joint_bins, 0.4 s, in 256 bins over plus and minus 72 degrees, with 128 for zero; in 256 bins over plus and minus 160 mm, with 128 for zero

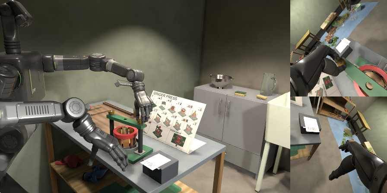R joints 66 89 -76 123 -126 56 -125, 402 -404 990, 0 0 -100, 99 -17 0, 96, tips 15 -12 123, 21 106 124, 4 106 125, -13 107 122, -28 104 102. L joints 91 12 -99 64 110 -48 -27, 559 -56 1004, 1 1 -100, -31 95 1, 21, tips 26 -28 124, 18 -67 126, 4 -61 124, -10 -41 57, -21 -41 52. Torso joints 360. Base. Camera 435 -1117 1434, 13 95 -28, 99 -13 1

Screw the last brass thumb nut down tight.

128 128 128 129 128 128 128 255 128 128 128 128 128 128 128 128 128 128 128 128 128 128 128 123 122 139 111 137 108 92 10 124 128 128 128 130 126 128 127 129 128 127 127 128 128 128 128 128 128 128
